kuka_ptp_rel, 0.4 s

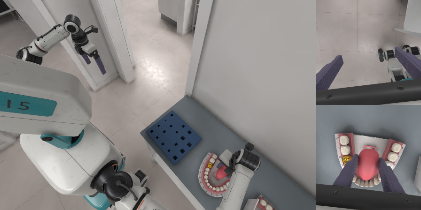R joints 74 85 -69 91 -91 95 17, 394 -537 949, 0 1 -100, -19 -98 -1, 49. L joints 124 61 -93 101 112 -113 43, 400 330 1145, 0 0 -100, 0 -100 0, 128. Torso joints 365. Base. Camera 131 -388 1786, 37 35 -86, 62 -78 -5

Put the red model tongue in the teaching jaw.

R: PTP_REL {A1 -3.01, A2 -0.46, A3 -1.67, A4 -0.94, A5 -0.52, A6 -4.18, A7 -0.89}
R: GRIP(43.9)
L: PTP_REL {A1 0.02, A2 0.05, A3 0.01, A4 0.05, A5 0.01, A6 -0.01, A7 0.01}
